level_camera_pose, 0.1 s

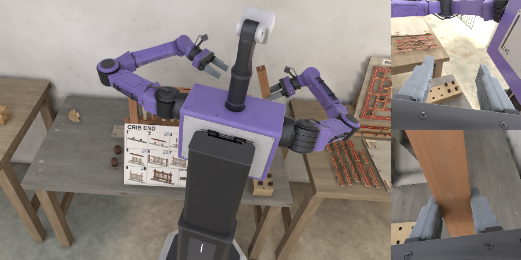R 430 946 1255, -81 58 0, -2 -4 100, 40. L 164 752 1146, 83 25 -50, -52 -1 -86, 60. Base. Camera 1276, 5 69 72, 100 -7 0
R608736564419558500498496600040 L541688537583525450448499414060 B500500500

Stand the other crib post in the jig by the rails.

R606755562410544502501497600030
